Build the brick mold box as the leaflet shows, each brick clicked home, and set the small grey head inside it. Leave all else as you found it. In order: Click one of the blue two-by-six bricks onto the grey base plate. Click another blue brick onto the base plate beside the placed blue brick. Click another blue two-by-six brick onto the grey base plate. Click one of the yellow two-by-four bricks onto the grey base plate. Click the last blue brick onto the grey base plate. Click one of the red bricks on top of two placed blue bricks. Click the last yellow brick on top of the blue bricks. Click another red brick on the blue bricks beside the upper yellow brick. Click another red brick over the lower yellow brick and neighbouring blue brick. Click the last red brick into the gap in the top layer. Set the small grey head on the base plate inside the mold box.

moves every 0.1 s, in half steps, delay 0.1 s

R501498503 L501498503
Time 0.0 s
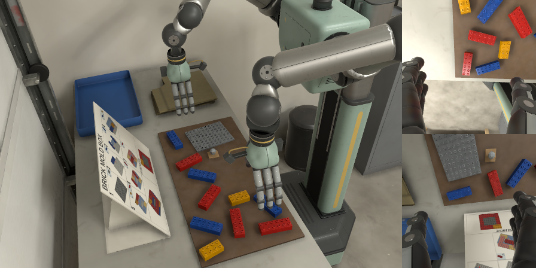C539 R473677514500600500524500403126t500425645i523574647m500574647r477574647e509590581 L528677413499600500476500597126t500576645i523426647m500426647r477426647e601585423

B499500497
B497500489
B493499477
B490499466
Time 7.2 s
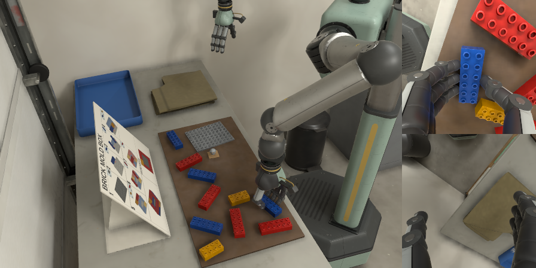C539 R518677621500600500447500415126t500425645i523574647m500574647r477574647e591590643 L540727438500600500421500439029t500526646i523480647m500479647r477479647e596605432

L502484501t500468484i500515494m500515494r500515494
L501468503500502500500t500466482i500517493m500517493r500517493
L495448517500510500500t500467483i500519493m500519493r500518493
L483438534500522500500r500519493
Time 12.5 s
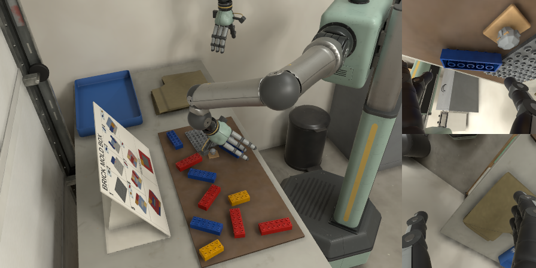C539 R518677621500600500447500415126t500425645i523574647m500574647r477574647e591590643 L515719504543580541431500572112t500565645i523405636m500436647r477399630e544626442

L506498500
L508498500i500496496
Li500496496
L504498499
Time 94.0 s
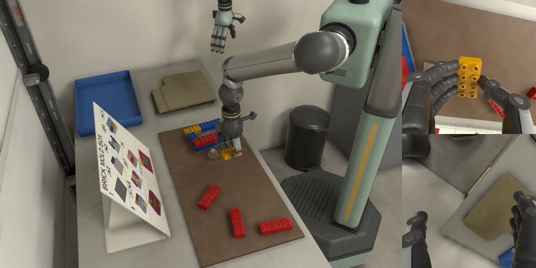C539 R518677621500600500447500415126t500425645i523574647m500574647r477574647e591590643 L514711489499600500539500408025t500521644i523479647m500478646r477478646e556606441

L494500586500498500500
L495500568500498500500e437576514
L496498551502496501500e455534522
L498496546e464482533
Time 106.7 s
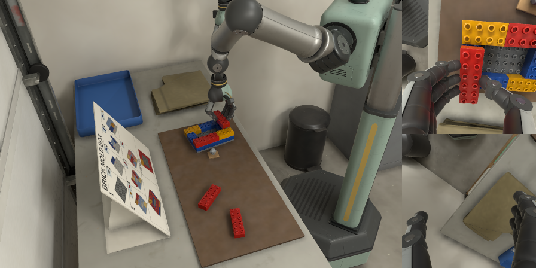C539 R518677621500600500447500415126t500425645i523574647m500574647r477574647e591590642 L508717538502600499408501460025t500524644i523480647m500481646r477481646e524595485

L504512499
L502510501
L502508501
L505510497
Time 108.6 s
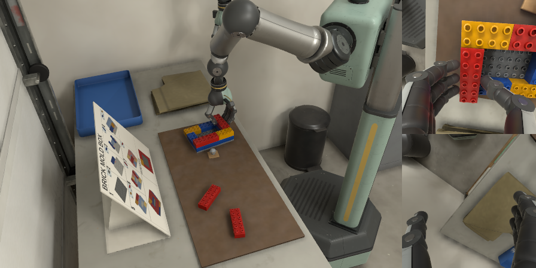C539 R518677621500600500447500415126t500425645i523574647m500574647r477574647e591590642 L508717538502600499408502460034t500528644i523476647m500476647r477477647e524595484

L471482485509498492500t500507501
L464496482509498490500t500502500
L467508483507498492500
L482520490504498495500m500499500
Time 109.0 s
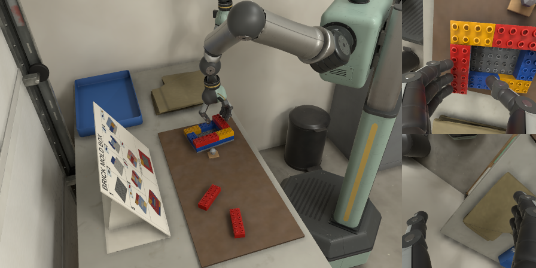C539 R518677621500600500447500415126t500425645i523574647m500574647r477574647e591590642 L500715534508600505409510459050t500535645i523467647m500468647r477467647e525597479

L497530495
L504536493
L506546487
L504542487i500499501
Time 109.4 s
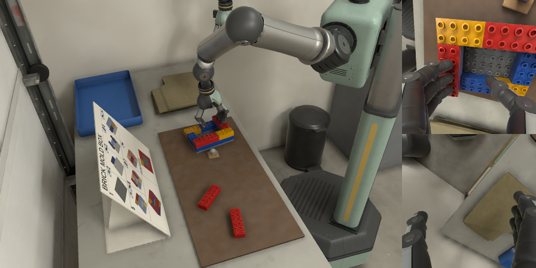C539 R519676621499600500447500415126t500425645i523574647m500574647r477574647e591590642 L500718534510599507410512459050t500535645i523468645m500468646r477468646e524600478

hold
hold
Li500499503m500499502
L506532489493500508500r500500502
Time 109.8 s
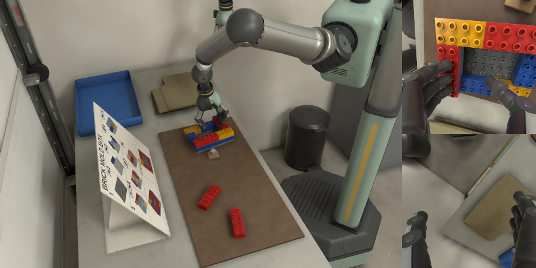C539 R519677622499600500447500415126t500425645i523574647m500574647r477574647e591590642 L500719534512599508410515459051t500535645i523467645m500467645r477467645e524601478

L507504498491500514500
L506472502490500518500i500500503m500500502r500500502
L503462476493510515500
L502466440495520509500m500501500
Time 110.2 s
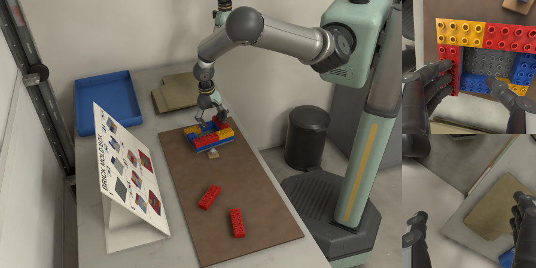C539 R517677621500600500447500415126t500425645i523574647m500574647r477574647e591590642 L499714532506600504408507461051t500535645i523466648m500466647r477466647e527597477

L502480408498528506500i500501499r500501499
L498492392499532504500
L496498386499534504500e546500439
L496498387499534504500
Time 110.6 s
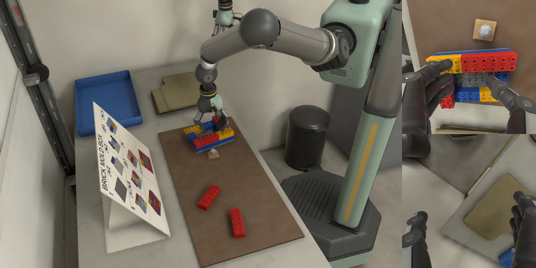C539 R518676621500600500447500415126t500425645i523574647m500574647r477574647e591590642 L499712513504600503402504479051t500535645i523467647m500467647r477467647e537596462

L496498387497534501500
L496498386497534501500
L497496384497534501500
L496496386499534502500e533478489
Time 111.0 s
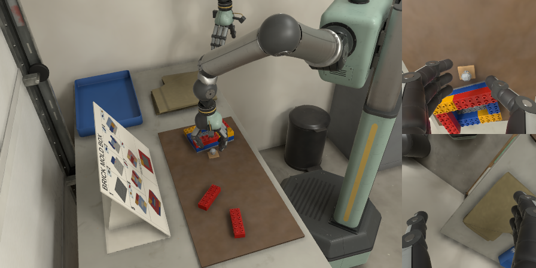C539 R518677621500600500447500415126t500425645i523574647m500574647r477574647e591590643 L497712488503600501400503505051t500535645i523467647m500467647r477467646e547594454

L496498386499536504500
L496498386499534504500
L497502390497534501500
L496508400497534501500
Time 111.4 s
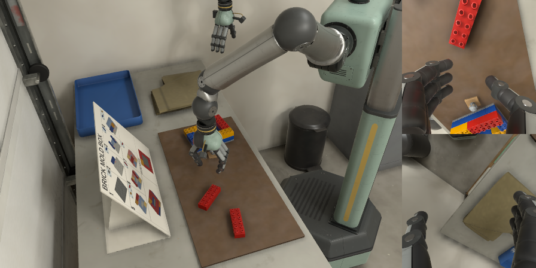C539 R518677621500600500447500415126t500425645i523574647m500574647r477574647e591590643 L495712463501600501405501530051t500535645i523467647m500467647r477467646e552591452

L499520424499528502500
L501530450499522502500
L503532476499514502500
L502528492499510502500
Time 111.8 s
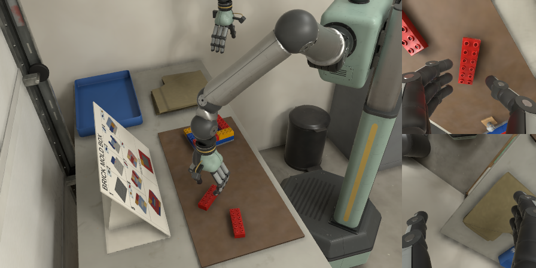C539 R518677621500600500447500415126t500425645i523574647m500574647r477574647e591590643 L494718448501600500412500548051t500535645i523467647m500467647r477467646e551594451

L503516499
hold
L504498501
hold
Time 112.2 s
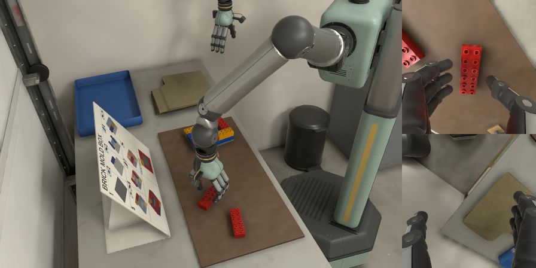C539 R518677621500600500447500415126t500425645i523574647m500574647r477574647e591590643 L494721448500600500414500551051t500535645i523467647m500467647r477467646e550595451

hold
L502498501
L502506501t500497500i500504500m500504500r500503500
L503520503t500495500i500505500m500506500r500505500
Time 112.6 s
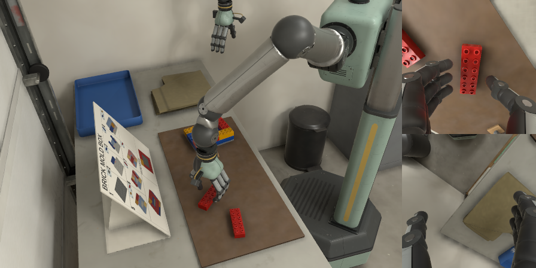C539 R518677621500600500447500415126t500425645i523574647m500574647r477574647e591590643 L494721448500600500414500551050t500535645i523468647m500467647r477468646e550595450

L503526503i500505500
L504524501t500495500i500506500m500506500r500505500
L504516501t500495500i500506500m500506500r500505500
L504506501t500495500i500506500m500506500r500505500
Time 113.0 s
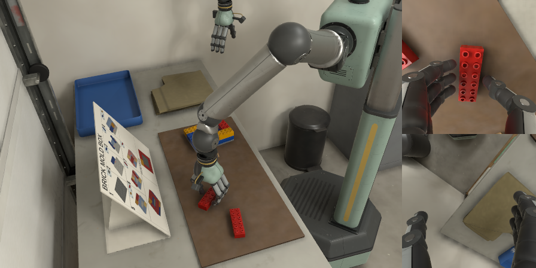C539 R518677621500600500447500415126t500425645i523574647m500574647r477574647e591590643 L494727448500600500414500551037t500529645i523475647m500474647r477474646e548599449

Lt500495500i500506500m500506500r500505500
Lt500495500i500506500m500506500r500505500
Lt500495500i500506500m500506500r500505500
Lt500501500i500501500m500501499r500505500
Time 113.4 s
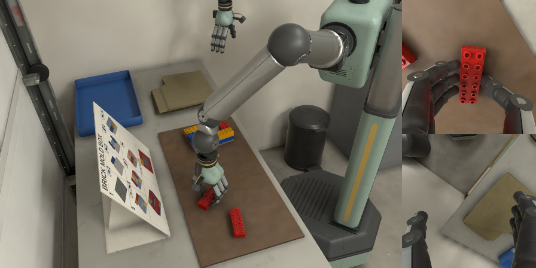C539 R518677621500600500447500415126t500425645i523574647m500574647r477574647e591590643 L494727448500600500414500551029t500526645i523480647m500480648r477479647e548599449

Lt500493498i500504498m500505498r500503499
Lt500480492i500510496m500511496r500508497
L502490501t500468485i500516494m500517494r500514495
L502472501t500465483i500518493m500519493r500516494
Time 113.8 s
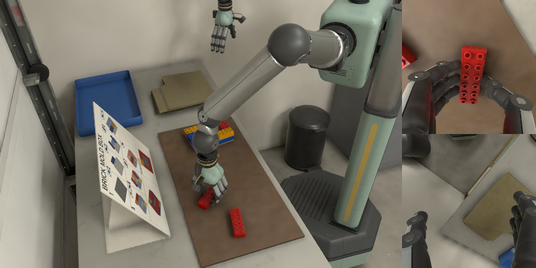C539 R518677621500600500447500415126t500425645i523574647m500574647r477574647e591590643 L494726448500600500414500551026t500524644i523481646m500481647r477480646e548599449

L500444506500498500500t500467484
L499414516500496500500r500517494
L494420546500484500500
L484454589500468500500
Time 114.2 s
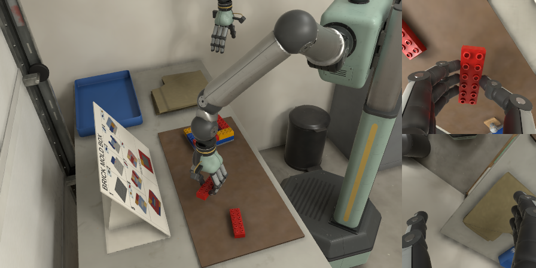C539 R518677621500600500447500415126t500425645i523574647m500574647r477574647e591590643 L493712453500600500411500546025t500523644i523481646m500481647r477480646e553590453

L478488617500458500500
L474500628500454500500e455526515
L476500624500454500500e449526522
L477498625502454501500e443528528
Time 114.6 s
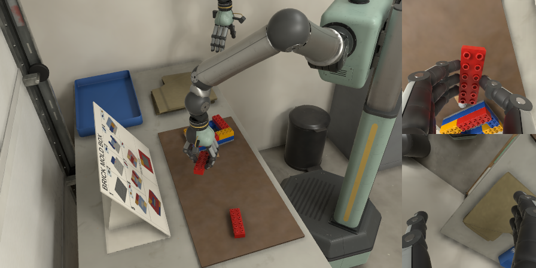C539 R518677621500600500447500415126t500425645i523574647m500574647r477574647e591590642 L488711479500600500401500515025t500523644i523481646m500481647r477480646e545594456

L477498625502454501500e440524538
L477500625502454501500e437518554
L476500624502454501500
L474498622502456501500
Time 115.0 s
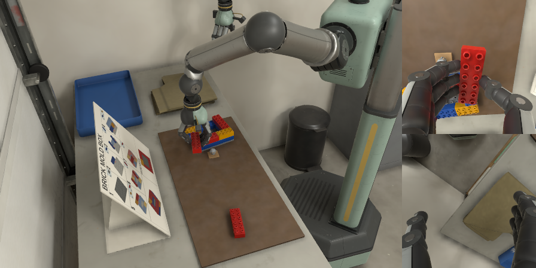C539 R518677621500600500447500415126t500425645i523574647m500574647r477574647e591590643 L483711506500600500402500480025t500523644i523481646m500481647r477480646e533597467

L479498607502462501500
L486498584502470501500
L494500553502480501500
L498508520
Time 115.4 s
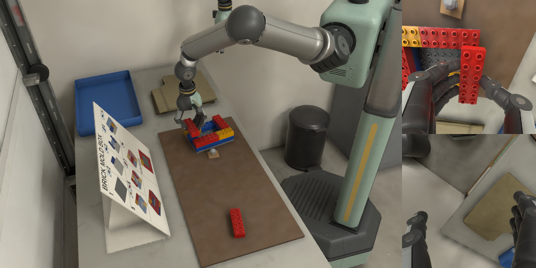C539 R518677621500600500447500415126t500425645i523574647m500574647r477574647e591590643 L479712525500600501409501458025t500523644i523481646m500481647r477480646e525598479

L501510503
hold
hold
hold
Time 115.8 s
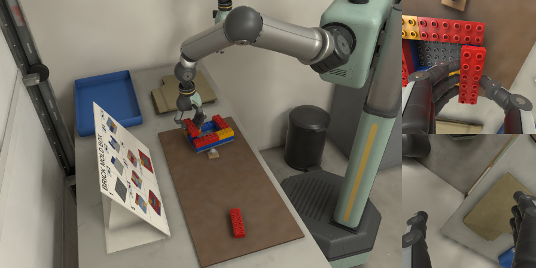C539 R518677621500600500447500415126t500425645i523574647m500574647r477574647e591590643 L479713525500600501409501458025t500523644i523481646m500481647r477480646e524599479

hold
hold
L502506501501498498500
L501514503501496496500
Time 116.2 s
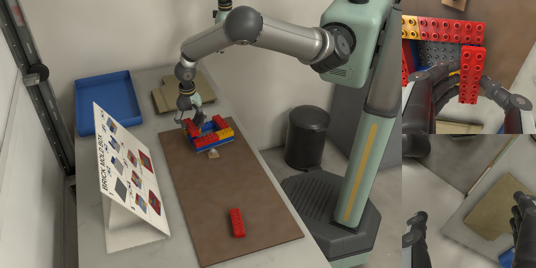C539 R518677621500600500447500415126t500425645i523574647m500574647r477574647e591590643 L479714525501600501409501458025t500523644i523481646m500481647r477480646e524599480

L503518503
L502516501
L503514499
L504512499
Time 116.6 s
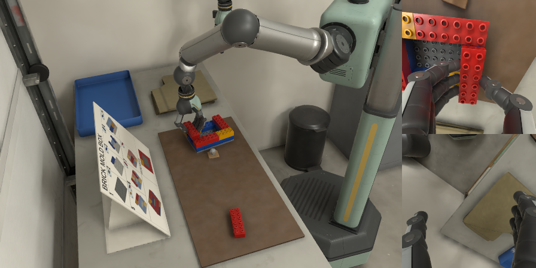C539 R518677621500600500447500415126t500425645i523574647m500574647r477574647e591590643 L479718525502600502410503457025t500523644i523481646m500481647r477480646e522601480

L504510499
L504508501
L504510499
L504510499
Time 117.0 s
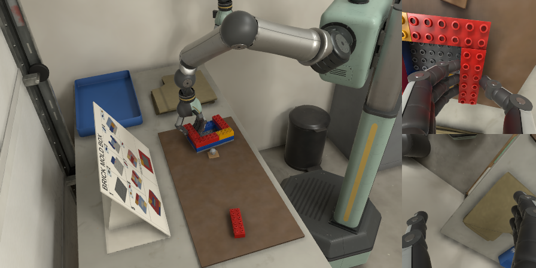C539 R518677621500600500447500415126t500425645i523574647m500574647r477574647e591590643 L479720525502600502410502457025t500523644i523481646m500481647r477480646e522602481

L504506499t500469485r500518493
L502502501
L502500501
hold
